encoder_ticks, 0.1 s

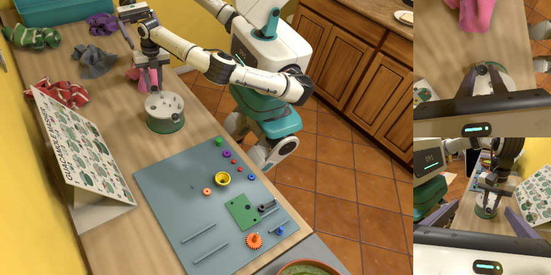R joints 124 57 -121 74 -8 89 -86, 464 -215 242, -16 89 -43, 98 17 0, 128. L joints 111 -9 -98 54 -67 93 149, 486 -87 108, 0 0 -100, -100 6 0, 36. Torso joints 292. Base. Camera 696 851 893, -29 -59 -75, -92 39 6
3455,2695,670,2889,1959,3061,1068,128,3311,1942,935,2668,1288,3107,3747,36,292,0,0,2048

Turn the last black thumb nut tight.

3455,2695,670,2889,1959,3061,1068,128,3311,1941,935,2666,1288,3108,3752,36,292,0,0,2048
